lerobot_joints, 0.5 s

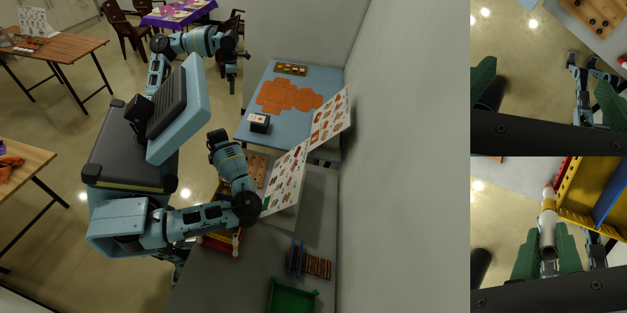R joints 110 -1 -85 107 -91 96 -81, 320 84 256, -1 0 -100, 16 -99 0, 18. L joints 13 125 25 97 126 -96 20, 412 434 482, 0 0 -100, 0 -100 0, 110. Torso joints 434. Base. Camera 313 -544 1070, 8 65 -75, 99 -12 0
{"right_j1.pos": 110.1, "right_j2.pos": -1.1, "right_j3.pos": -84.6, "right_j4.pos": 107.1, "right_j5.pos": -91.3, "right_j6.pos": 96.2, "right_j7.pos": -81.0, "right_grip.pos": 16, "left_j1.pos": 13.0, "left_j2.pos": 124.9, "left_j3.pos": 25.2, "left_j4.pos": 97.4, "left_j5.pos": 125.8, "left_j6.pos": -95.9, "left_j7.pos": 20.5, "left_grip.pos": 100, "t1.pos": 434.1, "forward.pos": 0.0, "left.pos": 0.0, "turn_left.pos": 0.0}

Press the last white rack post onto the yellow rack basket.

{"right_j1.pos": 108.9, "right_j2.pos": -1.0, "right_j3.pos": -86.1, "right_j4.pos": 107.1, "right_j5.pos": -92.9, "right_j6.pos": 95.1, "right_j7.pos": -81.2, "right_grip.pos": 0, "left_j1.pos": 12.9, "left_j2.pos": 125.0, "left_j3.pos": 25.3, "left_j4.pos": 97.3, "left_j5.pos": 125.8, "left_j6.pos": -95.9, "left_j7.pos": 20.4, "left_grip.pos": 100, "t1.pos": 434.0, "forward.pos": 0.0, "left.pos": 0.1, "turn_left.pos": 0.0}
